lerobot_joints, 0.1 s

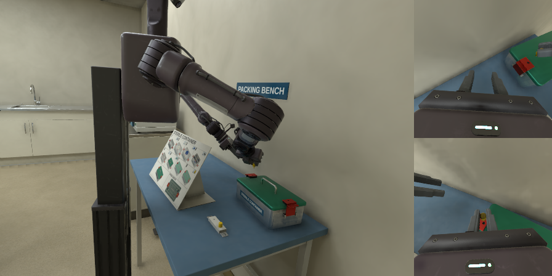R joints 64 27 -101 98 -13 -34 -97, 517 94 173, 54 54 -65, 71 -71 0, 14. L joints 69 77 -114 114 3 -19 -101, 497 266 159, 69 -28 -67, -37 -93 0, 40. Torso joints 916. Base. Camera 84 -856 506, 19 96 -22, 98 -18 6
{"right_j1.pos": 64.1, "right_j2.pos": 26.8, "right_j3.pos": -100.7, "right_j4.pos": 97.6, "right_j5.pos": -12.7, "right_j6.pos": -33.8, "right_j7.pos": -97.2, "right_grip.pos": 12, "left_j1.pos": 68.6, "left_j2.pos": 77.2, "left_j3.pos": -114.4, "left_j4.pos": 113.6, "left_j5.pos": 2.5, "left_j6.pos": -19.3, "left_j7.pos": -101.2, "left_grip.pos": 36, "t1.pos": 915.8, "forward.pos": 0.0, "left.pos": 0.0, "turn_left.pos": 0.0}

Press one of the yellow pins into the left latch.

{"right_j1.pos": 64.1, "right_j2.pos": 26.9, "right_j3.pos": -100.8, "right_j4.pos": 97.7, "right_j5.pos": -12.6, "right_j6.pos": -33.9, "right_j7.pos": -97.2, "right_grip.pos": 0, "left_j1.pos": 68.6, "left_j2.pos": 77.2, "left_j3.pos": -114.4, "left_j4.pos": 113.6, "left_j5.pos": 2.5, "left_j6.pos": -19.3, "left_j7.pos": -101.2, "left_grip.pos": 36, "t1.pos": 915.8, "forward.pos": -0.1, "left.pos": 0.0, "turn_left.pos": 0.0}
